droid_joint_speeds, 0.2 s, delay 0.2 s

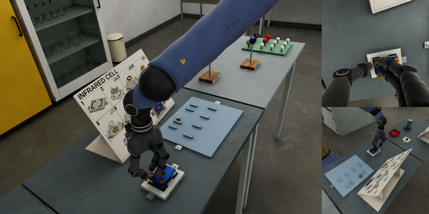R joints 116 -20 -140 66 -40 44 -64, 844 291 62, 0 0 -100, -35 -94 -1, 13, tips 0 -18 177, 15 17 178, -15 17 178. Torso joints 622. Camera 491 718 684, 46 -69 -57, -86 -49 -10

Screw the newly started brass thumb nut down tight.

[0.02, 0.00, -0.02, 0.02, 0.06, 0.03, -1.50, 0.91, 0.000, 0.000, 0.000, 0.000, 0.000, 0.000, 0.000, 0.000, 0.000, -0.007]
